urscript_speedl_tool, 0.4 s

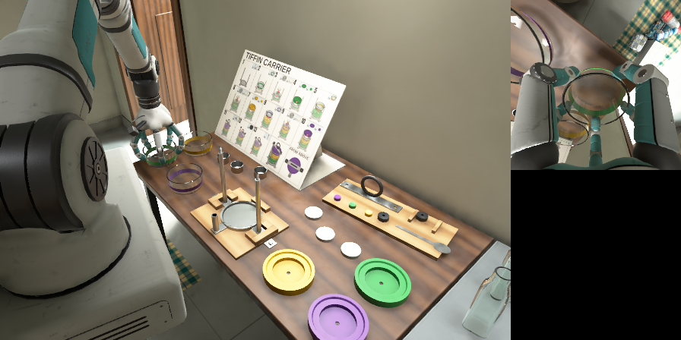R -301 569 927, 0 100 1, -31 0 95, 90, tips 0 -53 146, 51 -16 146, 31 43 146, -31 43 146, -50 -16 146. Base. Camera 1384, -2 57 82, 100 3 0

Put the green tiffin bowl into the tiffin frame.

speedl(in_tool([-0.006, -0.008, -0.214, 0.00, 0.00, 0.17]), a=5)
rq_move(133)
set_thumb([0.000, 0.000, 0.000])
set_index([0.000, 0.000, 0.000])
set_middle([0.000, 0.000, 0.000])
set_ring([0.000, 0.000, 0.000])
set_little([0.000, 0.000, 0.000])
set_base([0.000, 0.000, 0.000])
